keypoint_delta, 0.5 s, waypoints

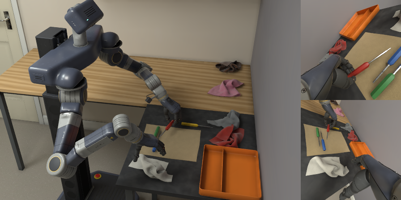R -24 976 1099, 0 100 0, 88 0 48, 96, tips 15 -12 123, 21 106 124, 4 106 125, -13 107 122, -28 104 102. L 98 1071 1464, 2 100 4, -87 0 49, 12, tips 15 -34 124, 22 -62 126, 4 -62 125, -12 -56 122, -27 -57 110. Base. Camera 1129, -1 54 84, 100 1 0

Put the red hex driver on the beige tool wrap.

R500500500500500500500500500t500500500 L472514489508501491489500510t502480493i498513495m500506497r500500500l500499500 B500500500
